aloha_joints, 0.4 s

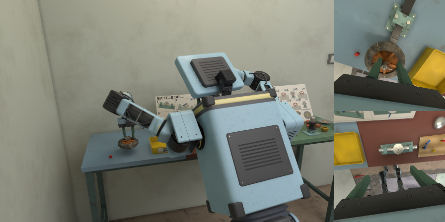R joints 150 24 -87 103 -62 98 -98, 428 -63 248, 0 0 -100, 0 -100 0, 110. L joints -15 132 33 88 120 -71 23, 557 405 101, 1 -1 -100, 4 -100 1, 40. Torso joints 320. Base. Camera -804 589 669, 91 -29 -29, -31 -95 -4
[-0.256, 2.306, 0.583, 1.527, 2.094, -1.232, 0.405, 0.36, 2.621, 0.415, -1.510, 1.796, -1.084, 1.709, -1.712, 1.00, 0.320, 0.000, 0.000, 0.000]

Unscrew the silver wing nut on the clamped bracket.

[-0.212, 2.262, 0.557, 1.592, 2.065, -1.233, 0.425, 0.36, 2.620, 0.413, -1.511, 1.793, -1.084, 1.710, -1.713, 1.00, 0.320, 0.000, 0.000, 0.000]
